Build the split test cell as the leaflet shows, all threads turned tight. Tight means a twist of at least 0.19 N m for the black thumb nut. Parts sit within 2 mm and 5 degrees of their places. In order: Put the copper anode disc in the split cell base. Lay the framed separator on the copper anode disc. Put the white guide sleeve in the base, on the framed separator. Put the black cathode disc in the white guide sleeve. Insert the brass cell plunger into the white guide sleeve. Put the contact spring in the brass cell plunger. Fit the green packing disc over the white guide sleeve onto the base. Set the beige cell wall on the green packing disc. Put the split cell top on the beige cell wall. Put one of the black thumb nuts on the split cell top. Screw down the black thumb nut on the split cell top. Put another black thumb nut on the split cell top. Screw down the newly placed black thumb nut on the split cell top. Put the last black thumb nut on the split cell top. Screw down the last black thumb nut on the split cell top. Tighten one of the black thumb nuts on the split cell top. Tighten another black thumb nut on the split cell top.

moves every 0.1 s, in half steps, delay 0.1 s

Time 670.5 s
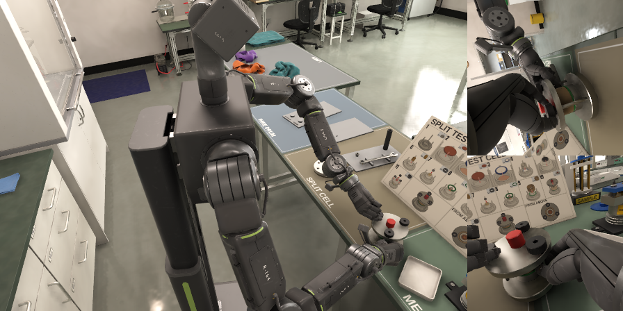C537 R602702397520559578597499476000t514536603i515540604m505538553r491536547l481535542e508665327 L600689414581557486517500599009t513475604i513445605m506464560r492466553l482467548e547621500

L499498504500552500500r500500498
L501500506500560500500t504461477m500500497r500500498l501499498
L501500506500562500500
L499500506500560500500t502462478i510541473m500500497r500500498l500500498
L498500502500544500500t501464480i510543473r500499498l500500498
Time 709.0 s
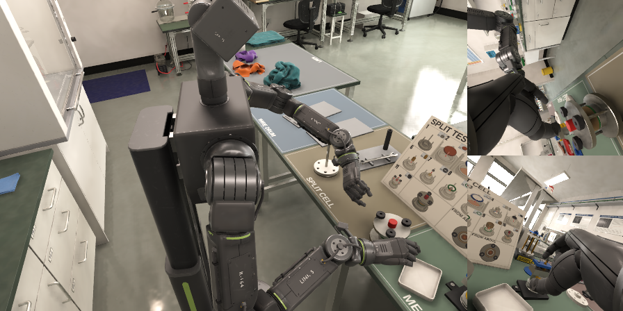C537 R598675366574566511567428484024t512514604i513565605m505536562r492533556l482533550e487664322 L586675421564557448563499577023t513486604i513437605m506463562r492466555l482467550e529631515

R493492456461494479500 L466486513
R495494469472496483500
R497496481
hold
hold
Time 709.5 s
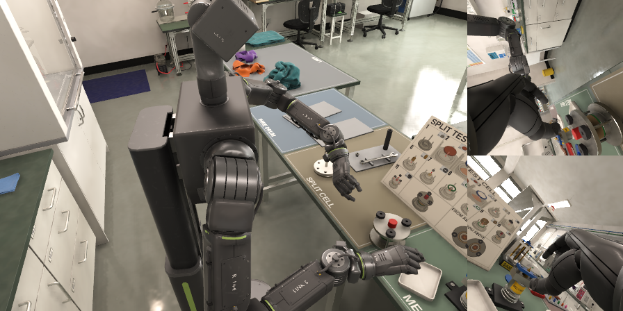C537 R597674359581559501559419501024t512514604i513565605m505536562r492533556l482533550e484663319 L582674422563557448564500577023t513486604i513437605m506463562r492466555l482467550e526629518

hold
hold
hold
hold
hold
